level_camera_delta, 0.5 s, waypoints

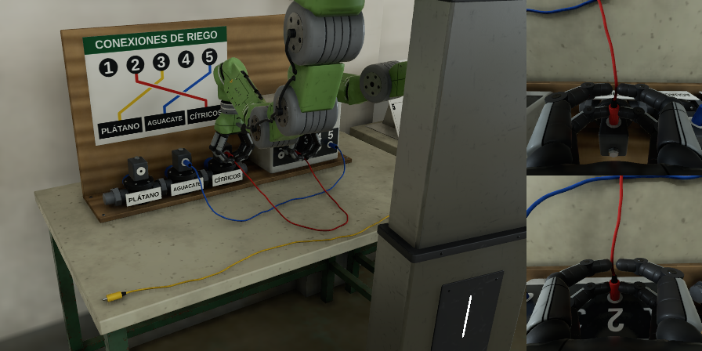R 124 638 1579, 0 100 -1, -86 0 -52, 4, tips 18 -10 130, 18 10 130, -18 12 131, -18 -12 131. L -84 596 1455, 0 100 0, -86 0 -50, 5, tips 18 10 130, 18 -10 131, -18 -12 131, -18 12 131. Base. Camera 704, 0 40 92, 100 -1 0

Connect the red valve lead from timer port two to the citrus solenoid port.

R501499500500500500501t500501500i500500500m500479488r500520487 L501500499500500500500t500499500i500500500m500520487r500480487 B501500500
